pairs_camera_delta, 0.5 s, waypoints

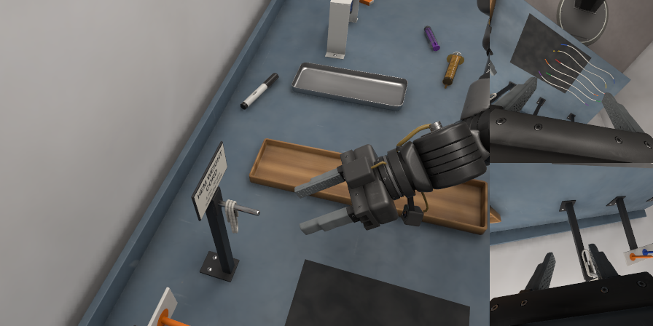R 93 68 647, -85 37 37, 3 74 -67, 57. L 183 166 249, 9 63 77, 0 77 -64, 110. Camera 1563, -9 -63 -77

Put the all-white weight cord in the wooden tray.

R: position x=-27 y=+24 z=-66 rotation rx=+4.7 ry=-6.5 rz=+20.9 grip=-5 | L: position x=+0 y=+0 z=+0
